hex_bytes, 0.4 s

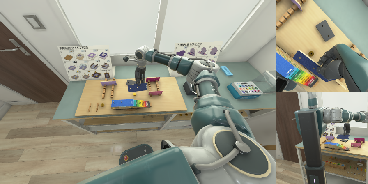R 2 536 433, 5 74 -67, -19 67 72, 0, tips 16 41 125, 21 55 126, 4 54 125, -12 53 122, -27 51 109. Base. Head -18 56. Camera 1466, 0 83 56, 100 0 0

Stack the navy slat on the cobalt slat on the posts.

C0B6B99E0D319057F4FFF800800800800800800800800800800800800800800800800800800800800
